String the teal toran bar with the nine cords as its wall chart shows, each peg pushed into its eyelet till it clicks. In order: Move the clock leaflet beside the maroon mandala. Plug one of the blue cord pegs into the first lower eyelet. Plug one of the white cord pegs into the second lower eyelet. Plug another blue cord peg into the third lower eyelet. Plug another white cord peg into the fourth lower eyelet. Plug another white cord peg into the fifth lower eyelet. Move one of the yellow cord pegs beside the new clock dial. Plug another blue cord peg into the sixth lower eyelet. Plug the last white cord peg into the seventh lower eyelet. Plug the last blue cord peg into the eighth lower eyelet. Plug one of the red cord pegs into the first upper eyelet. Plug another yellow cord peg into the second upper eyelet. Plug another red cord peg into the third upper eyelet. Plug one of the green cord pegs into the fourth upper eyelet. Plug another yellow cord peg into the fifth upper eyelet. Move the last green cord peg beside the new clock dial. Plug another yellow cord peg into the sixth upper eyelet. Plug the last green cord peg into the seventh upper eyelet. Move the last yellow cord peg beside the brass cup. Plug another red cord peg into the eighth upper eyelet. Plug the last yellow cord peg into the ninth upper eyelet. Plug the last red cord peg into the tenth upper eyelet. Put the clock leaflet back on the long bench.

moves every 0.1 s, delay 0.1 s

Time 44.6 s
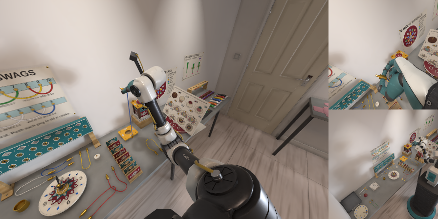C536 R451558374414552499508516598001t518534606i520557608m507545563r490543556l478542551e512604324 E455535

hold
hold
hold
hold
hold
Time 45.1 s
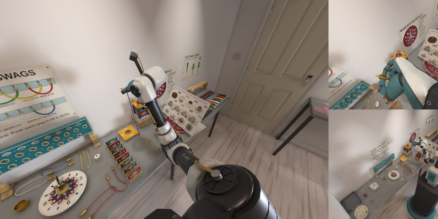C536 R451558374414552499508516598001t518534606i520557608m507545563r490543556l478542551e512604324 E455535

hold
hold
hold
Rt502508496
hold
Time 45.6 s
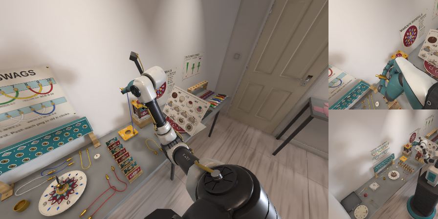C536 R451558374414552499508516598001t518534606i520557608m507545563r490543556l478542551e512604324 E455535

hold
hold
hold
hold
hold
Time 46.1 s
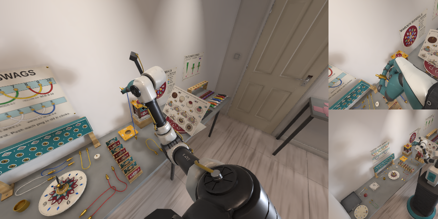C536 R451558374414552499508516598001t519534606i520557608m507545563r490543556l478542551e512604324 E455535

hold
hold
hold
hold
hold
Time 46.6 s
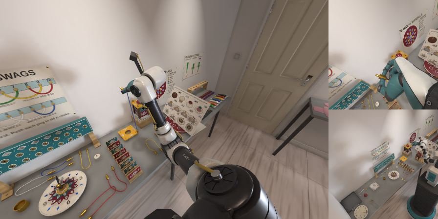C536 R451558374414552499508516598001t519534606i520557608m507545563r490543556l478542551e512604324 E455535

hold
hold
hold
hold
hold
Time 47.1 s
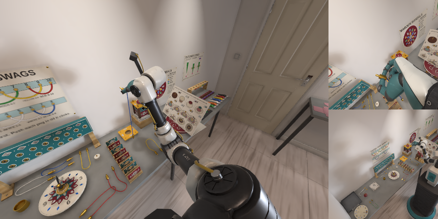C536 R451558374414552499508516598001t519534606i520557608m507545563r490543556l478542551e512604324 E455535

hold
hold
hold
hold
hold
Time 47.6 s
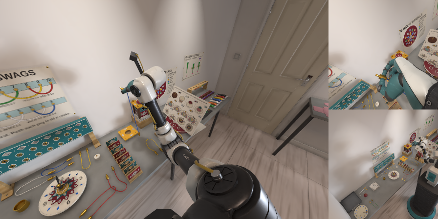C536 R451558374414552499508516598001t519534606i520557608m507545563r490543556l478542551e512604324 E455535

hold
hold
hold
hold
hold
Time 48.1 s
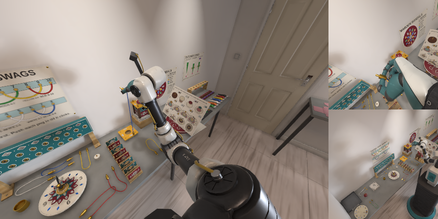C536 R451558374414552499508516598001t519534606i520557608m507545563r490543556l478542551e512604324 E455535

B500500503
B501501509
B502501519
B503501529
B503502539
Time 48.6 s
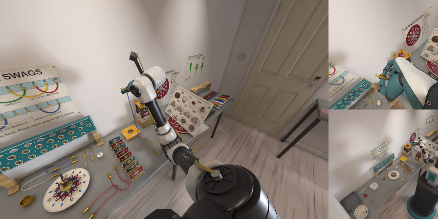C536 R451558374414552499508516598001t519534606i520557608m507545563r490543556l478542551e513604324 E455535

B504503547
B505503555
B505503563
B505504570
B506504575
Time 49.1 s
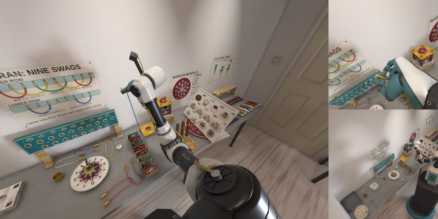C536 R451558374414552499508516598001t519534606i520557608m507545563r490543556l478542551e514604324 E455535

B507505579
B507505582
B507505584
B507504585
B507505584
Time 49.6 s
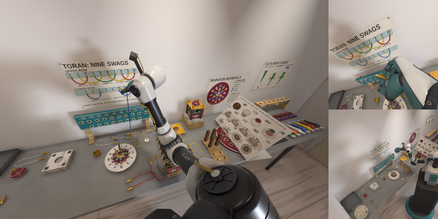C536 R451558374415552499508516598001t519534606i520557608m507545563r490543556l478542551e515604323 E455535

B507505583
B507505580
B506504575
B506504570
B505503564
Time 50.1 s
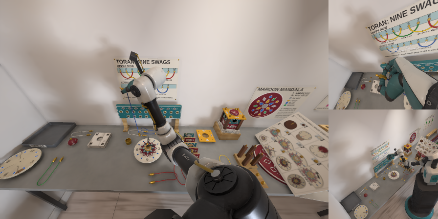C536 R451558374415552499508516598001t519534606i520557608m507545563r490543556l478542551e515604323 E455535

B505503557
B504503550
B503502540
B502501532
B502501522
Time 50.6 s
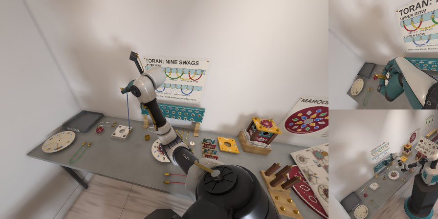C536 R451558374415552499508516598001t519534606i520557608m507545563r490543556l478542551e514604324 E455535

B501501512
hold
hold
hold
hold
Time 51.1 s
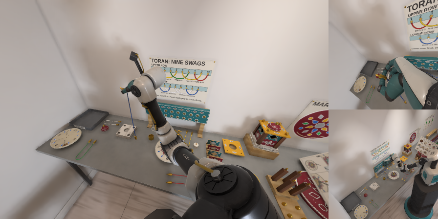C536 R451558374414552499508516598001t519534606i520557608m507545563r490543556l478542551e512604324 E455535

hold
hold
hold
hold
hold
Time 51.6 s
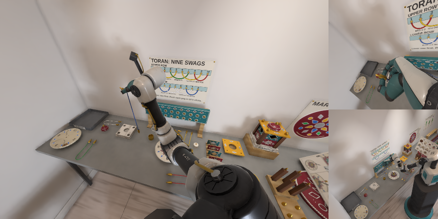C536 R451558374414552499508516598001t519534606i520557608m507545563r490543556l478542551e512604324 E455535

hold
hold
R496502499498500500500
R493507501496499500500
R488513503493499499500
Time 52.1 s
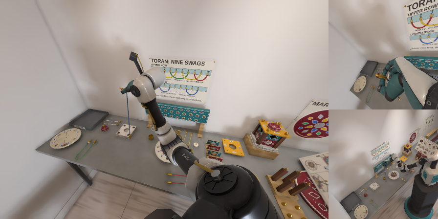C536 R450559374414552498508517598001t519534606i520557608m507545563r490543556l478542551e512604324 E455535

R485517505490499499500
R481521507488499499500
R480523508487499499500
R477527509486499499500
R475529508484499498500t502507497i500492495
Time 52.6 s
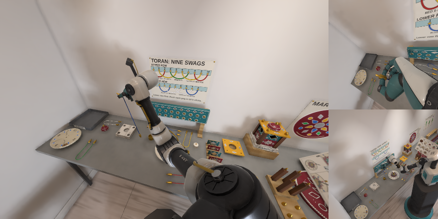C536 R443569377415551487506535594001t519534606i520557608m507545563r490543556l478542551e507604322 E455535

R474532505483499498500t502506498i500493496
R474532502483498498500t502507497i501492495
R475530500485498498500t502508496
R478527499487499498500t501508496
R481523499488499498500
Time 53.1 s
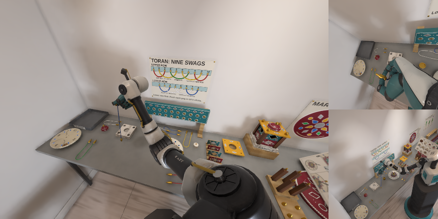C536 R431584380417548471505558581001t520534606i519557607m507545563r490543556l478542551e500603321 E455535

R485522499489500498500t500506497i501493496
R496522501491505497500t500505498i501494497l500500499
R507525503492510496500
R521522505494516494500t499502499i501496498
R532517507496520494500l501500501
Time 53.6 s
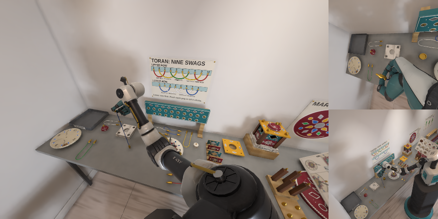C536 R428597381417546469513570570002t520534606i519557608m507545563r490543556l478542550e497603319 E455535

R543511509498526494500r500500501
R550508511500532495500m500500501
R554506512501536497500t500503499
R555507512502538498500t500504498i501494497
R556510513503539500500t500505497i501493496m500500499r500500499
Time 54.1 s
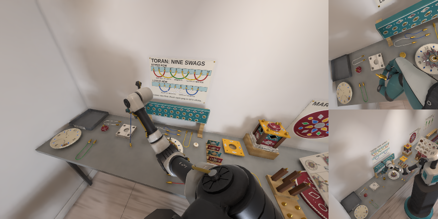C536 R450602388415552509549570553002t519534606i519557608m507545564r490543557l478542551e507611316 E455535

R555513513503539501500t500506497
R554515513504537501500t500507497i502492496l500500499
R550514512505533501500t500508496i502491495
R541512510505527501500
R531511509504521501500t500509496i501490495r500501500
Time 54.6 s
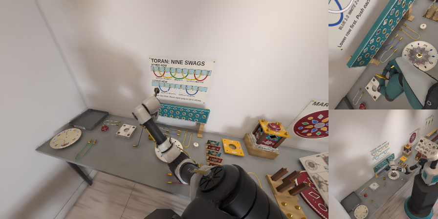C536 R476609396435549558570568521001t519534606i520557608m507545563r490543556l478542551e520619311 E455535

R519512509500515501500t500506498i500493497
R508516510496510501500t500503499i500495498
R497522515491506501500
R490530519487505501500m500500501l500500501
R486536522484504501500
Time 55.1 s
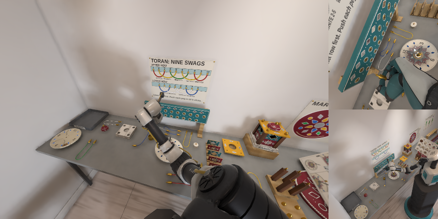C536 R482618402447551567571570503002t519534606i518557608m507545563r490543556l478542551e523620310 E455535

R486538522484504502500t500505498i501494497
R489532520486504502500t500506497i501493496
R494524518489503502500t500507497i501492496m500500499l501500500
R499512518494502501500t501508496i502491495
R503505517497501501500t501509496
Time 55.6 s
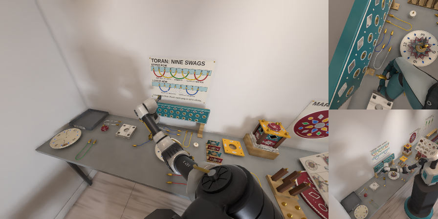C536 R477635412449564557569571482002t518534606i518557608m507545563r490543556l478542551e513611317 E455535

R503499512i502490494
Rt500508497i501492495
Rt500505498i501494497
R500498498t500504498i501495497
Rm500500501
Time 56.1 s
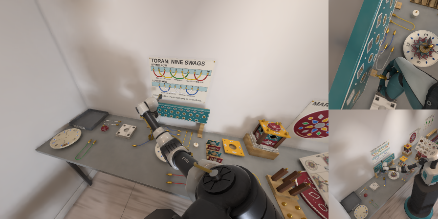C536 R478635417449565557568571481002t518534606i518556608m507545562r490543556l478542551e512607321 E455535

hold
Rr500499500
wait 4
R502498502499501500500
R503498506498502500500
R503497508
R503498507499501501500
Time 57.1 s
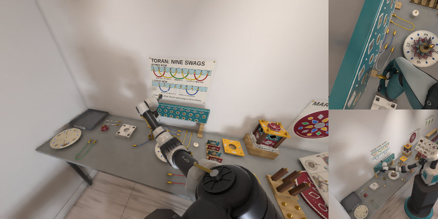C536 R479635418449565556568571479002t518534606i518557608m507545563r490543556l478542551e511606322 E455535

R502498506
R502498505
R501497504
R502497504
R502498504
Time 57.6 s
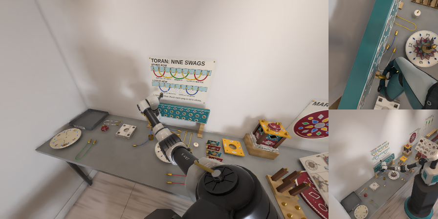C536 R480636421449565556567571478002t518534606i518557608m507545563r490543556l478542551e510603324 E455535

R502498504
R501497503
R501497501
Rt501505498i501493496
Rt501506498i502492496r500501500
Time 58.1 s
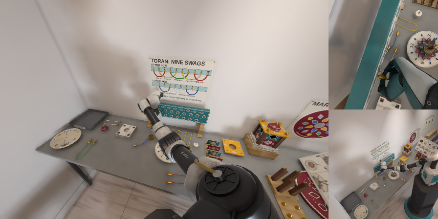C536 R480635423449565556567571478002t518534606i518557608m507545563r490543556l478542551e510601326 E455535

Rt501507497
Rt501508497i502491495m500500499
Rt500504498i500495497
R500498498t500499500i499500500m500500501r500499500
R499498497t500497501i499502500m500500501
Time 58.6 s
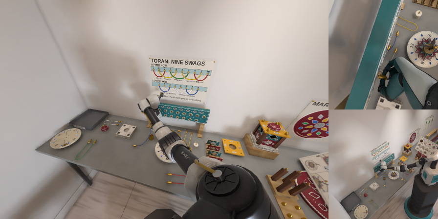C536 R480636423449565556567571478002t518534606i519557608m507545563r490543556l478542551e510601326 E455535

Rt500496501i500503500
R498498494t500498500
R497498489
R495499485t500502499i500502500m500499504r500498502l500499501
R495500484m500499507r500497504l500498505
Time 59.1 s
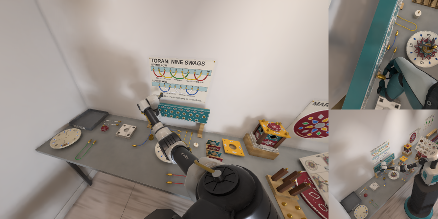C536 R480636422449565556567571478007t518530607i518560608m507545564r490542557l478542551e510602324 E455535

R496501488m500499507r500499506
R498500493m500500506r500500505l500499503
Rr500499503l500500502
Rm500500503r500500502
Rr500500502l501500502
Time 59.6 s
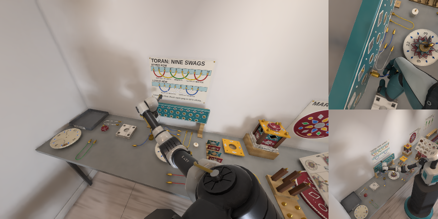C536 R478636418449565556567571478005t518532606i518562608m507543573r490540563l478539556e511606322 E455535

hold
Rr500500502l500500502
Rl500500502
R500497499
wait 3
Rt500505500i500495500
hold
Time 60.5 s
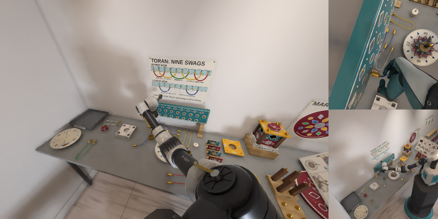C536 R478636418449565556567571478005t518532606i518562608m507543574r490540566l479539560e511606322 E455535

R500498499i501495500
Ri501495500
Ri501495500
Rt500501500i500495499
Rt500502500i501495499
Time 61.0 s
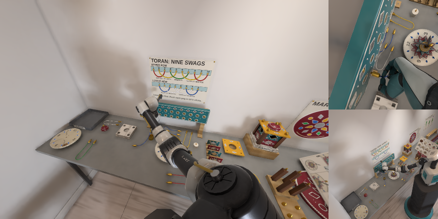C536 R478636418449565556567571478000t518537606i519554608m507543574r490540566l479539560e511606322 E455535

Rt500503500i501495499
Rt500504500
Rt500505500
R501498500t500503500i500499499
R501497502t500505497i500494496m500500499r500500499l500500499
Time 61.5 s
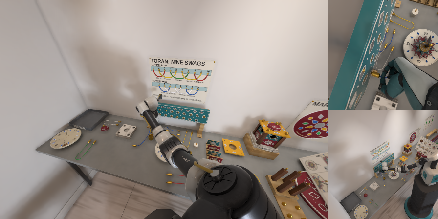C536 R478636418449565556567571478000t518539607i520551609m507543574r490540566l479539560e510606322 E455535

R502496505t501509494i502490493m500500497r500500497l500500497
R502496508t502512491i503487490l501500497
R503497509m500500497r500500497
R503497508m500500497r500500497l501501498
Rm500500497l500500498
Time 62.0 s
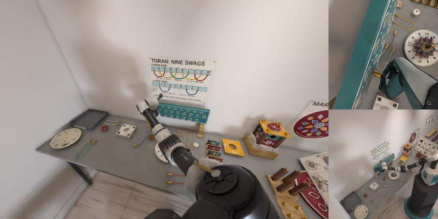C535 R479636421449565556567571478000t517539607i519551608m507543571r490540563l479539557e510603324 E455535

Rm500500497r500500497l500500498
R502497503m500500497r500500497l500500498
Rm500500497l500501498
Rm500500497r500501497l500501498
Rm500500497l500501498
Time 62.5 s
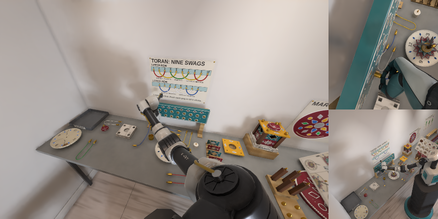C535 R479636422449565556567571478000t517539607i519551608m507544566r491540559l479540554e510602325 E455535

Rm500501498
Rm500501498r499501499l500501499
R501497502t502512493i503488492
R501497500t501505497i501496495m500500502r500500502l500500501
R500498498500499500500t500495499i499508499m499499507r500499503l500499503
R500498497t500489500i498514500r500499507l501498507
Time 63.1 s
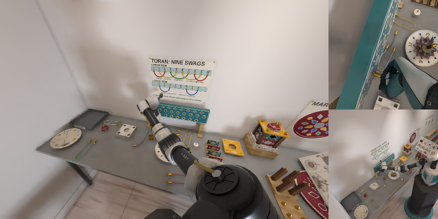C535 R479636422449565556567571478000t517539607i519551608m507545563r490541557l478542552e510603325 E455535

R501496495t500487501i498515500m499500508
R505492489500499499500i499509500m500500505r500500504
R508490485501497498500t500497500i500503500r500500502l500500502
R511493484501493495500m500500502r500500502
R512501486501487492500t500501500r500500502l500499501
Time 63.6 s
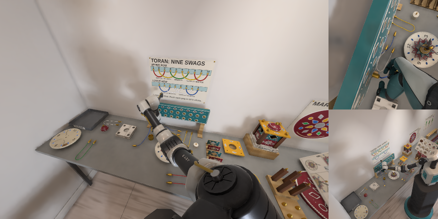C536 R480634418449566555568570479013t517527607i517567607m506543573r490540564l479540559e512606323 E455535

R513510489501481488500i500499500
R514517491501477486500
R515520492502473484500
R515521492502471483500
R516521491502470482500
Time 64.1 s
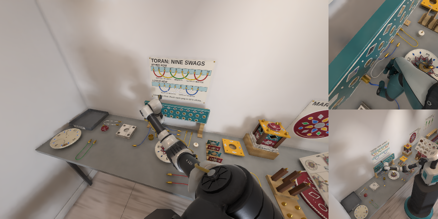C536 R486640413447575540583556504012t517528607i518566608m506543574r490540566l479539560e519611319 E455535

R515521492501470482500
R515520493501471482500
R514519493501472482500
R514518493501473482500
R514517493501472482500
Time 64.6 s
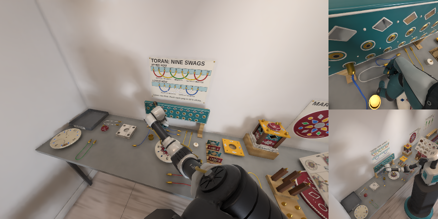C536 R494651409458589518583531546012t517528607i518566608m506543574r490540566l479539560e524616315 E455535

R515517494501471482500
R515518494501470481500
R515518494501469480500
R514517494501470481500
R512514495500476484500
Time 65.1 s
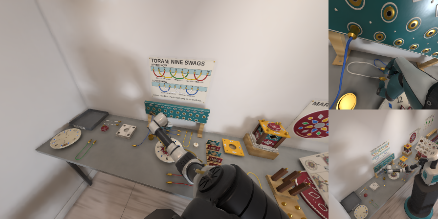C536 R502661406482598503558508581012t517528607i518566608m506543574r490540566l479539560e530620310 E455535

R509509496500483489500
R504504497500491494500
hold
hold
hold
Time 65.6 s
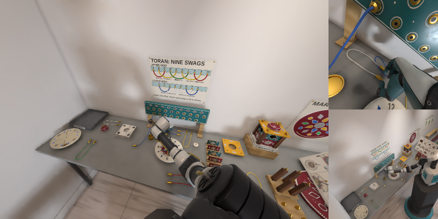C536 R506666405498600500536500593012t517528607i518566608m506543574r490540566l479539560e532622308 E455535

R501505502
R502512505
R503516505
R502515504501501500500
R501512502
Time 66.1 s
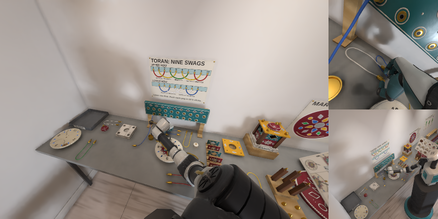C536 R507671406498600500536500593011t517528607i518566608m506543574r490540566l479539560e531621308 E455535

R500510501
R500508500
R501507500
R500505500
R500504499
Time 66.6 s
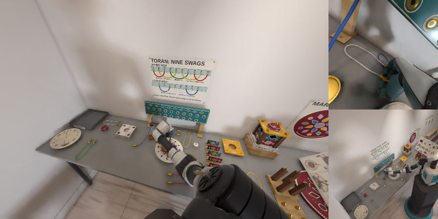C536 R507676408498600501537500593011t517528607i518566608m506543574r490540566l479539560e529621308 E455535

hold
hold
hold
Rt500505500i500495500
hold
Ri500495500
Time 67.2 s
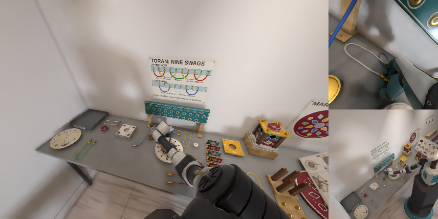C536 R507677408498600501537499593008t517530607i518564608m506543574r490540566l479539560e528621308 E455535

Ri501495500
Rt500501500i501495500
Rt500502500i501495500
Rt500499499i500499499
Rt500503498i500495498m500500499r500500499l500500499
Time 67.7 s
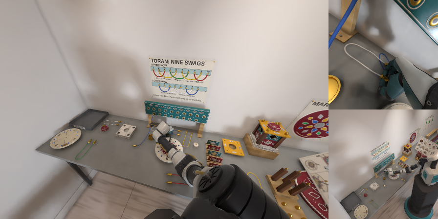C536 R507677408498600501537499593003t517533607i519558609m506543574r490540566l479539560e528621308 E455535

Rt501507496i501492496m500500497r500500497l501500497
Rt501510495i502490495
R500496499m500500497r500500497l501501497
R500486499t501509496m500500497r500500497l501500497
R499474499500499500500m500500497
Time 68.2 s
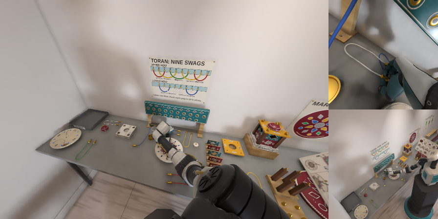C536 R507677407498600501537500593001t517535605i519557608m506543571r490540563l479539556e529621308 E455535

R497468497499496499500i501491495m500500497r500500497l500500498
R494471495497492499500m500500497r500500497l500500498
R489480491495485499500
R484488488494479499500m500500497r500501498l500501498
R481493485493474498500
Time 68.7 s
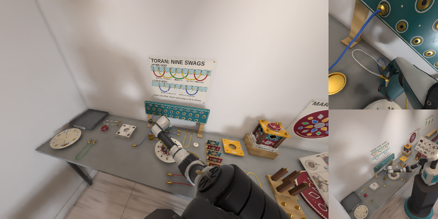C536 R504666405500600497524503597001t517535606i518557608m506544566r490540559l479539553e532621309 E455535

R480495484494473498500
R479496484494472499500m500501498r499501499l500501499
R479497483495472500500
R479496483495471500500
R480496482496471500500m500501499r500501499l500501499
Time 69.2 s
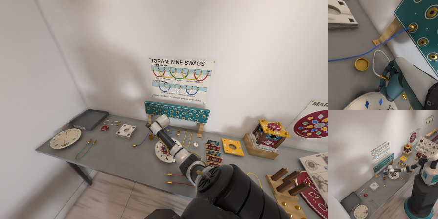C536 R495664398505599488480512597001t517535606i518557608m506544563r490541557l478541551e534621309 E455535

R480497481497470500500
R481498480497471501500
R481498480497471501500
R482498480498471501500
R482499480499471502500
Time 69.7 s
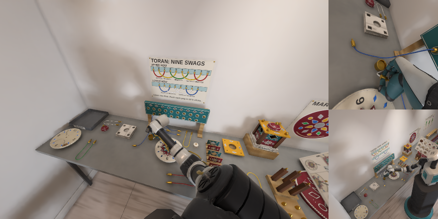C536 R486664390511599487437517576001t517535606i518557608m506545562r490542556l478542551e534621308 E455535

R483500479499471503500
R483500479499472503500
R484500478499471503500
R484500478499471504500
R485501479500472505500
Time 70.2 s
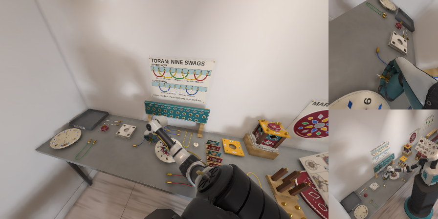C536 R478665380512599492409515538001t517535606i518557608m506545562r490542556l478542551e533621308 E455535

R485501478500472506500
R486502478500472506500
R486502478501472506500
R487504479501474507500
R489509482501479506500
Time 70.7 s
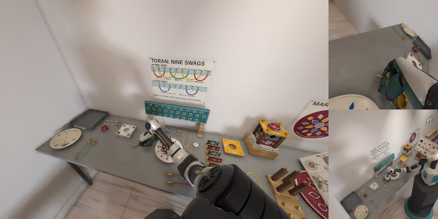C536 R470667371506600497400506494001t517535606i518557608m506545562r490542556l478542551e531621308 E455535

R493515487501485505500
R496522492500492503500
R499524496500496501500
R499517498500499500500
R500507499
